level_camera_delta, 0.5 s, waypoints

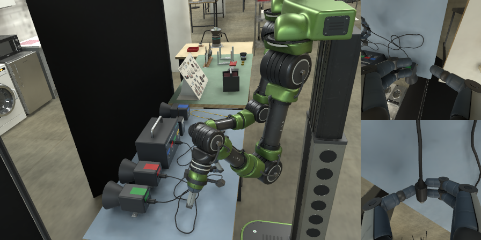R 65 919 1088, 2 99 12, -68 -7 73, 15, tips 0 -16 127, 12 16 130, -12 16 130. L -27 692 705, -18 93 32, -32 25 -91, 32, tips 0 25 130, 12 -24 130, -12 -24 130. Base. Camera 983, -5 49 87, 99 10 0

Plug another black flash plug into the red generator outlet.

R470466558502444548485t500520486i500481489m500481489 L500500501500500500499t500500500i500500500m500500500
